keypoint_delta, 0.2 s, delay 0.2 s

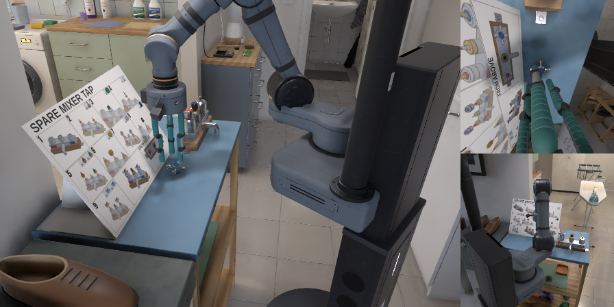R -157 499 866, 0 100 0, 81 0 58, 41. Base. Camera 563, 1 50 87, 100 -2 0

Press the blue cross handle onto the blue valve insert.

R502515499500500499498500502
